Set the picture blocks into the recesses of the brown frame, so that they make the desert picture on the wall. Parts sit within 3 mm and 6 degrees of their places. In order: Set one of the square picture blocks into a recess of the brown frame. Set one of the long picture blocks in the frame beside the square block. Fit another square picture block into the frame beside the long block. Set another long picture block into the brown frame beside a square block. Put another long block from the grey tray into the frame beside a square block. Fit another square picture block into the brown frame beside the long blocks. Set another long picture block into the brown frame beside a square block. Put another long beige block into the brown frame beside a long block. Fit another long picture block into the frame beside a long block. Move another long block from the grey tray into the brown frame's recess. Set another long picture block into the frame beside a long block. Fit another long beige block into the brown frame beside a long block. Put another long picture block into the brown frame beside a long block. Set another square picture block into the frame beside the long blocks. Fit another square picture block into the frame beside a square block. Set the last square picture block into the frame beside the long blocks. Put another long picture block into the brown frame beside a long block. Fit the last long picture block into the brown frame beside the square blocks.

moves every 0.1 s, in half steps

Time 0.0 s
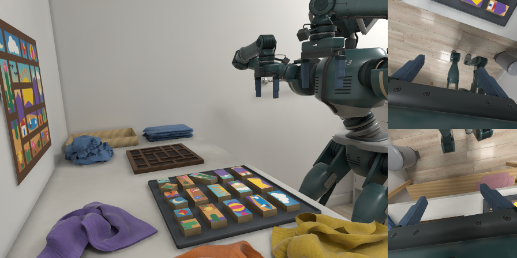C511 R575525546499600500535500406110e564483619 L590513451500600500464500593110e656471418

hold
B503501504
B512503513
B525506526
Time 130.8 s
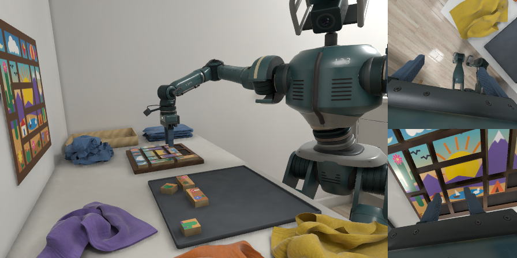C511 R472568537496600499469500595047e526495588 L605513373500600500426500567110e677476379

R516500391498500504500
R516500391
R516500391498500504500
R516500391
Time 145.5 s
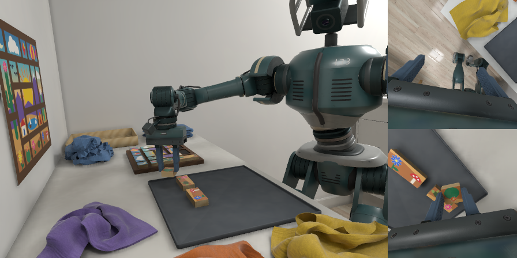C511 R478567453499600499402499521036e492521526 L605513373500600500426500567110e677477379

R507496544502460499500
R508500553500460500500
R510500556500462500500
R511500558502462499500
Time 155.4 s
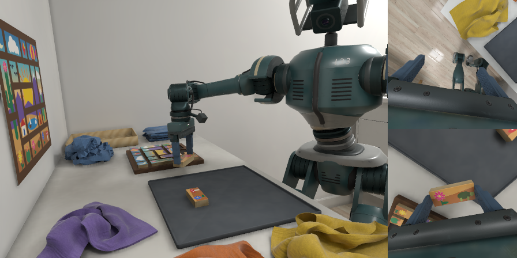C511 R488567479500600501456501410086e497517553 L605513373500600500426500567110e677476379

R498500543500538500500
R498500543500538500500
R499500544500538500500
R497500544500538500500
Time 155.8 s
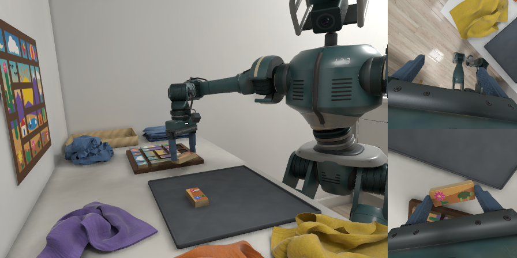C511 R488567487500600500435500424086e501513562 L605513373500600500426500567110e677476379

R498498543500538500500
R498500543500538500500
R499500544500538500500
R498500546500538500500
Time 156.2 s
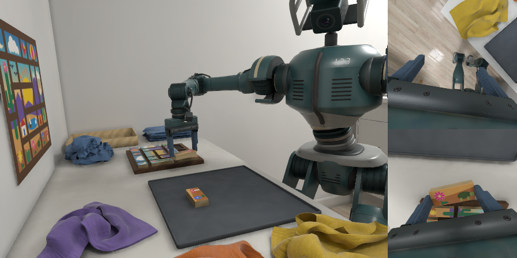C511 R488567496500600500417500445086e506509571 L605513373500600500426500567110e677476379

R497500544502538499500
R498500543502538499500
R498500543500538500500
R498500543500536500500
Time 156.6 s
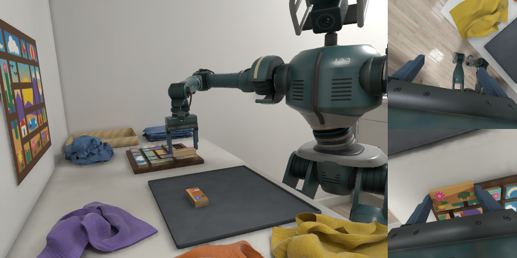C511 R487567507500600500403500474086e512504577 L605513373500600500426500567110e677476379

R499500544500538500500
R498500543500538500500e532482529
R498500543500538500500e532488529
R498498543500538500500
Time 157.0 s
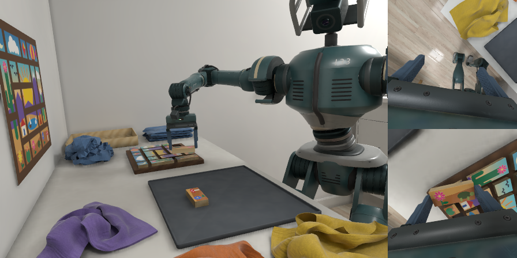C511 R487567516500600500400500502086e519500583 L605513373500600500426500567110e677476379

R498498543500538500500
R499500544500538500500
R497500544500536500500
R498500546500538500500
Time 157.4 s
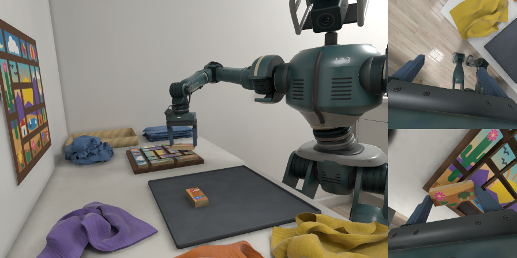C511 R487567524500600499404500526086e526496588 L605513373500600500426500567110e677476379

R497500544500538500500
R498500543500538500500
R498500543500538500500
R499500544501538502500
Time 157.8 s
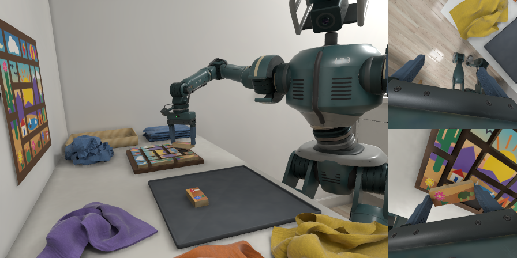C511 R486567534500600499414501552086e533493591 L605513373500600500426500567110e677476379

R498500546501538502500
R497500544502538499500
R498500543500538500500
R499500540500538500500
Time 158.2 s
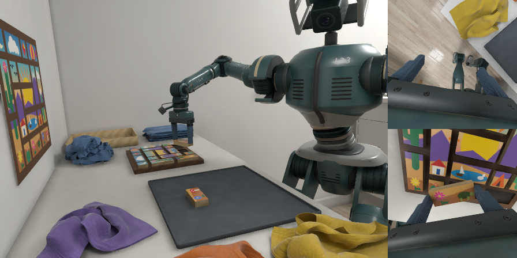C511 R486567543500600499433500574086e539490594 L605513373500600500426500567110e677476379

R499500537500538500500e521496505
R498506528500536500500e515500504
R498516521500536500500e511500505
R499524516500530500500
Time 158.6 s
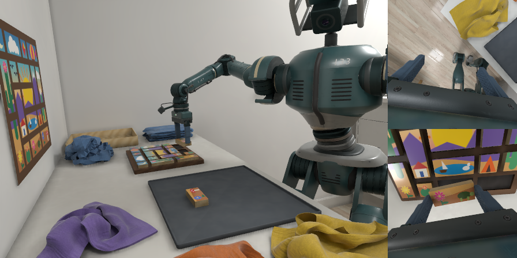C511 R485568550499600499455500590086e542489595 L605513373500600500426500567110e677476379

R500530510500522500500
R501530504501512502500
R501524502
R500514500
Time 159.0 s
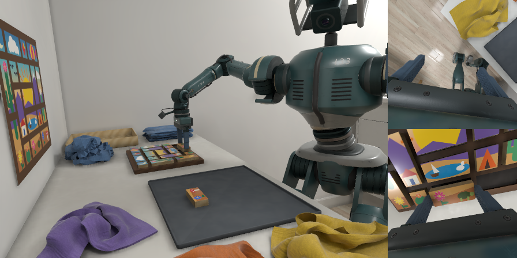C511 R485574552499600500469500595086e541489594 L605513373500600500426500567110e677476379

R500504500500500500500
R500500500
hold
hold
R500504500
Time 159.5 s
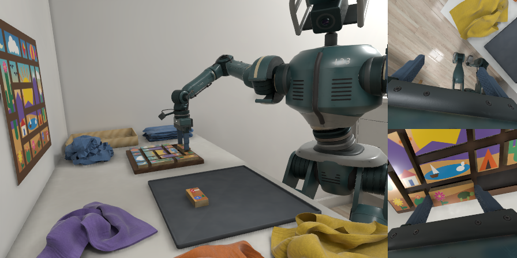C511 R485575552499600500469500595086e540489594 L605513373500600500426500567110e677476379

R499506498
R500508500
R500510500
R500510500
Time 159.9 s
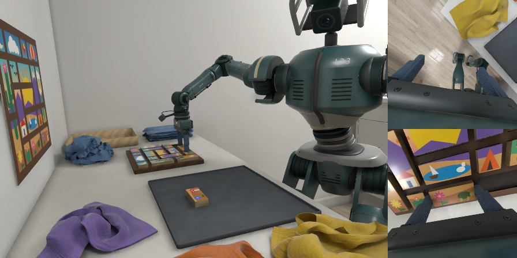C511 R485577552499600500469500595086e540489594 L605513373500600500426500567110e677476379

R500510500
hold
hold
R500500500
hold
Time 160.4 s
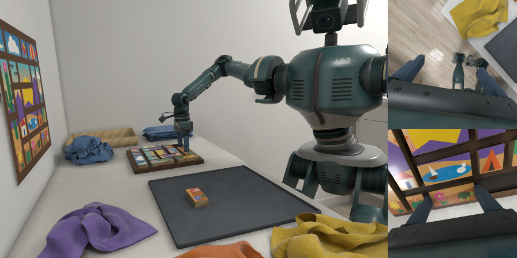C511 R485578552499600500469500595086e539490594 L605513373500600500426500567110e677476379

R500500500500500500510
R500500500500500500503
R500498500
R502484499
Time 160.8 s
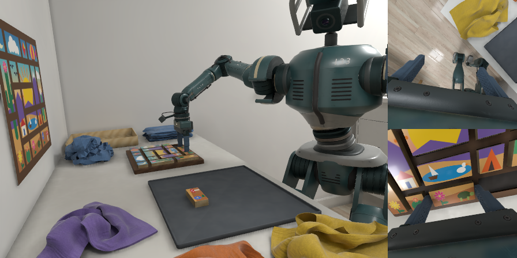C511 R485577552499600500469500595089e539490594 L605513373500600500426500567110e677476379

R500470497
R501464487500492500500
R502464474500482500460
R504472451500472500460e486512498
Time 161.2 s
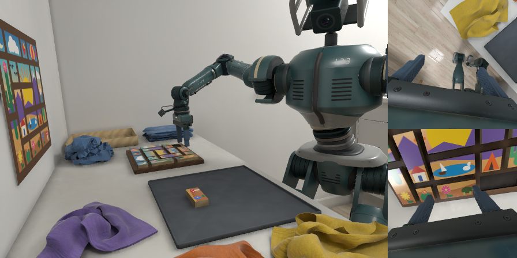C511 R486570548498600500461500592076e541488594 L605513373500600500426500567110e677476379

R509482425499466498467
R509492405500462497500
R510498393502462499500
R512502384500462500500
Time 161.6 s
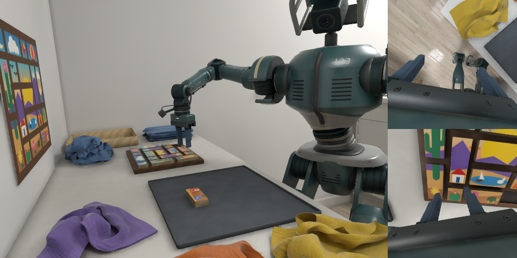C511 R488568527499600500437500578047e530494590 L605513373500600500426500567110e677476379

R513502386500462500500
R512500389500462500500
R511500387498462501500
R512500384498462501500
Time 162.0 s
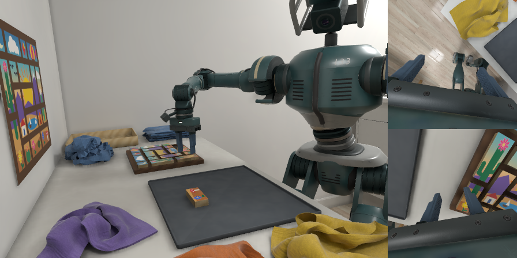C511 R490568503499600500418500557047e512504578 L605513373500600500426500567110e677476379

R511500387500464500500
R511500387500464500500
R513500386500462500500e444546393
R511500387500462500500e454536393
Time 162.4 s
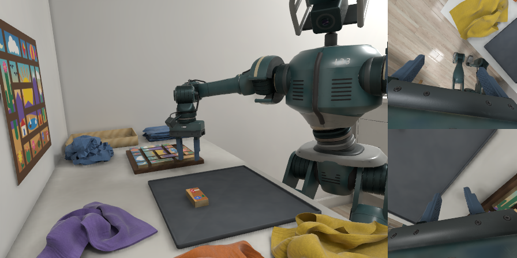C511 R493568479499600500406499533047e498516557 L605513373500600500426500567110e677476379

R511500387500462500500
R513502386500462500500
R512502384498462501500
R511506387497462500500
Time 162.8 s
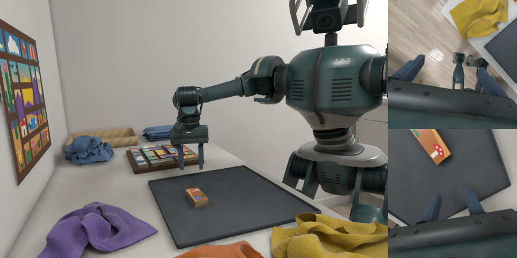C511 R495569455500600500400500505047e492522533 L605513373500600500426500567110e677476379

R512512389498462501500
R510518400498462501500
R508522414498464501500
R506522439500470500500
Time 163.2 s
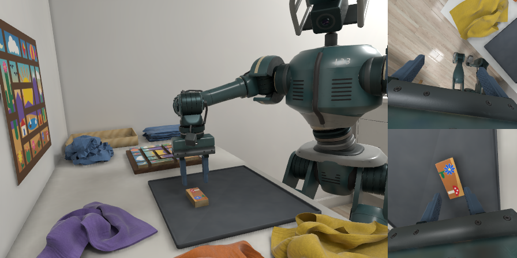C511 R497572436500600500402499481047e494525511 L605513373500600500426500567110e677476379

R504520463500478500500
R500512483498488501500
R499504496497496500500
R500500500
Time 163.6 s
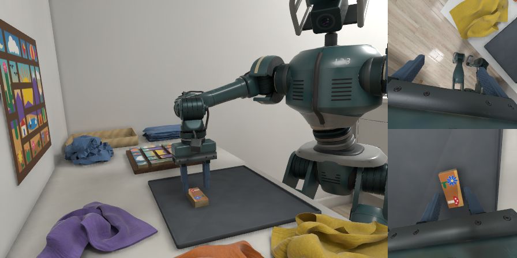C511 R498575431499600500404499470047e495526506 L605513373500600500426500567110e677476379

R500500500500500500500
R500500500
hold
R501508502
